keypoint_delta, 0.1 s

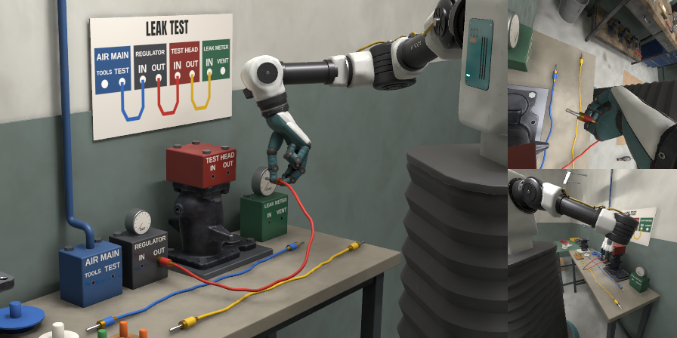R 61 410 1699, -26 92 -29, 90 34 27, 7, tips 15 34 124, 24 56 126, 7 56 126, -10 42 56, -22 42 51. Base. Camera 1411, 0 22 97, 100 -1 0

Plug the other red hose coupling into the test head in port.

R483500480494491485477491485t508548470i494474487m498477485r500500500l501499500 B500500500
